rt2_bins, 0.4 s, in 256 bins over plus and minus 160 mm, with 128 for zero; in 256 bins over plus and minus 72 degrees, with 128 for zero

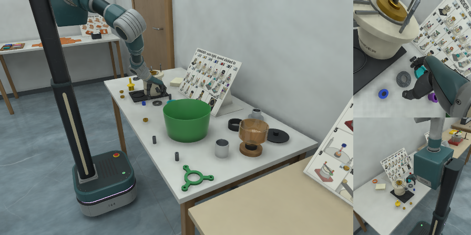R 375 -201 795, -1 -2 -100, 98 19 -1, 74, tips 14 2 125, 24 91 125, 6 92 125, -10 41 66, -21 39 59. Base. Camera -42 -1395 1333, 36 80 -48, 90 -43 -4

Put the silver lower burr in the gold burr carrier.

0 128 128 123 129 128 127 58 128 128 128 128 128 128 128 128 128 128 128 128 128 128 128 128 128 128
